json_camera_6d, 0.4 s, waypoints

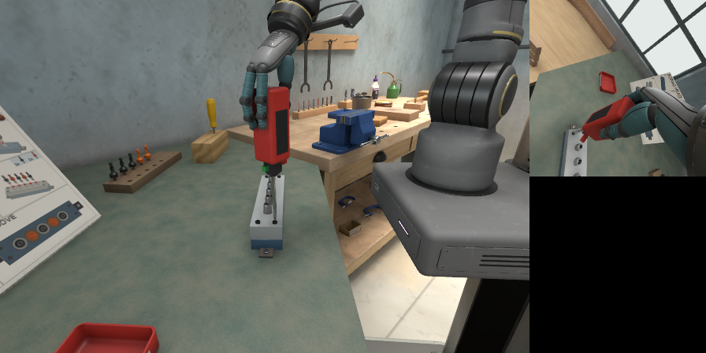R 11 -91 393, 4 90 44, -71 33 -62, 37, tips 15 18 108, 21 67 108, 2 68 111. Base. Camera 1167, -4 -92 -39
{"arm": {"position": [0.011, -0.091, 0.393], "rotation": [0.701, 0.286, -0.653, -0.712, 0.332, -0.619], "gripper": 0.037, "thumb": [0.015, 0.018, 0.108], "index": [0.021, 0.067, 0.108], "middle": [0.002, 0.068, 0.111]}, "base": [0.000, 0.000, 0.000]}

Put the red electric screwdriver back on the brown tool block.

{"arm": {"position": [0.010, -0.113, 0.384], "rotation": [0.700, 0.286, -0.654, -0.713, 0.331, -0.619], "gripper": 0.022, "thumb": [0.018, 0.043, 0.102], "index": [0.020, 0.056, 0.108], "middle": [0.002, 0.056, 0.109]}, "base": [0.000, 0.000, 0.000]}
